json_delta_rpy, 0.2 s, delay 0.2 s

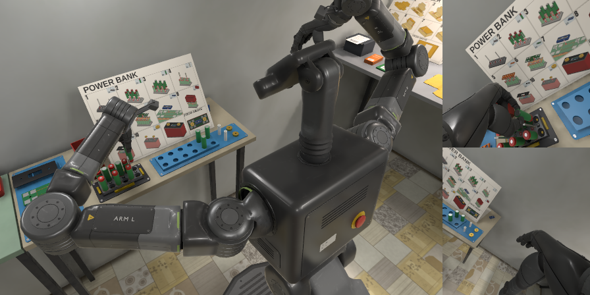R 360 -298 339, 0 0 -100, 100 0 0, 96, tips 15 -12 123, 21 106 124, 4 106 125, -13 107 122, -28 104 102. L 543 278 124, 0 0 -100, -100 -7 0, 6, tips 15 -32 124, 16 -59 125, 7 -45 63, -10 -43 56, -22 -42 51. Base. Camera -220 412 761, 62 -40 -67, -56 -83 -2

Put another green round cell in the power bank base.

{"left": {"position": {"x": 0.0, "y": -0.2, "z": -3.6}, "grip": 0.00}}
